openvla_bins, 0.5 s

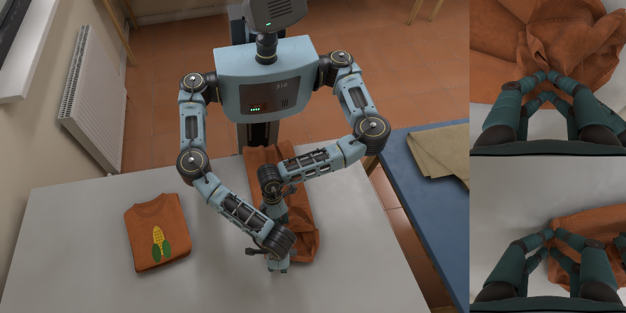R 132 330 882, 10 53 84, 3 -85 53, 0, tips 18 2 130, 19 17 130, -19 10 132, -19 -6 132. L 139 223 939, 18 72 67, 51 51 -69, 0, tips 19 6 132, 19 -9 133, -19 -5 132, -19 5 132. Base. Camera 1753, -6 -53 -84

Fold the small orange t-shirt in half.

128 128 128 128 128 128 0 128 128 128 128 128 128 128 128 128 128 128 128 126 130 128 128 128 128 0 128 136 134 128 119 137 128 119 138 128 137 137 128 128 128
